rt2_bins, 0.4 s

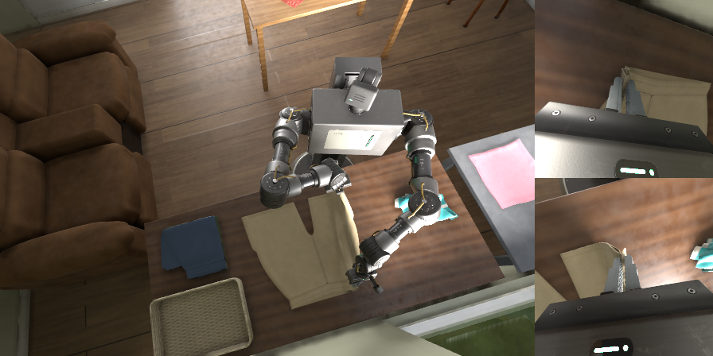R 292 -26 148, -16 24 -96, -27 92 28, 6. L 711 46 91, 39 -3 -92, 29 -95 15, 8. Base. Camera 712 -255 1367, -35 -8 -93, -7 100 -7

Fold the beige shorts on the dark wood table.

0 139 97 155 148 127 126 255 132 111 143 121 110 127 244 128 128 128
